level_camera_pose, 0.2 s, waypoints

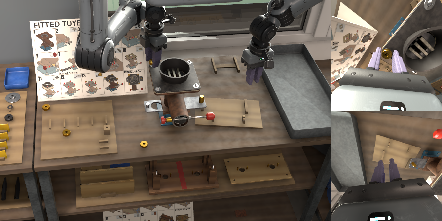R 345 1077 1291, 0 100 0, -91 0 -41, 18. L -4 1069 1369, 0 100 0, 59 0 -81, 33. Base. Camera 2075, 3 69 72, 100 -4 0
R586769573500600500409500459018 L499767592500600500559500419033 B500500500

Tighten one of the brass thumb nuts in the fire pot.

R586769573499600499409499459018 L499767592500600500599500487033 B499500500
